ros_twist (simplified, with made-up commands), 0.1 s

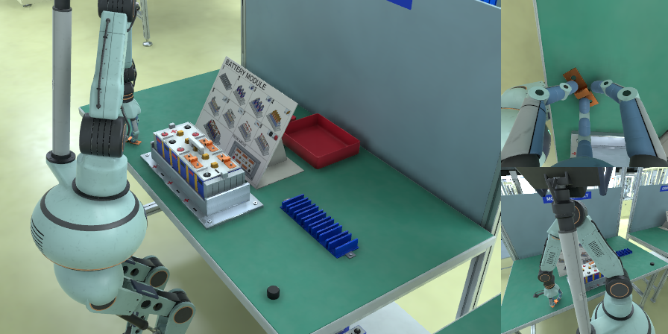R 158 321 18, 1 0 -100, 91 -41 1, 25, tips 0 -21 146, 17 10 147, -18 10 146. Base. Camera -502 -1484 1153, 45 70 -56, 84 -54 0

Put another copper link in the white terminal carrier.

twist: {linear: {x: 0.000, y: 0.000, z: 0.000}, angular: {x: 0.00, y: 0.00, z: 0.00}}
gripper: {position: 0.015}
thumb: {thumb_x: 0.000, thumb_y: 0.000, thumb_z: 0.000}
index: {index_x: 0.000, index_y: 0.000, index_z: 0.000}
middle: {middle_x: 0.000, middle_y: 0.000, middle_z: 0.000}
cmd_vel: {linear: {x: 0.000, y: 0.000}, angular: {z: 0.00}}
